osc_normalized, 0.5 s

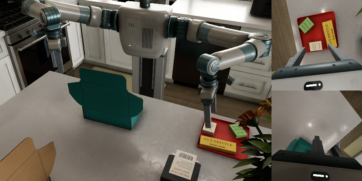R 589 -258 201, 0 0 -100, -89 -45 0, 0. L 571 457 81, 3 21 -98, 99 -12 1, 102. Base. Camera 1457 385 808, -78 -24 -58, -30 95 1

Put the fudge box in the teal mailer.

[0.000, 0.000, 0.000, 0.000, 0.000, 0.000, 1.00, -0.021, 0.006, -0.305, 0.000, 0.004, 0.000, -0.32, 0.000, 0.000, 0.000]
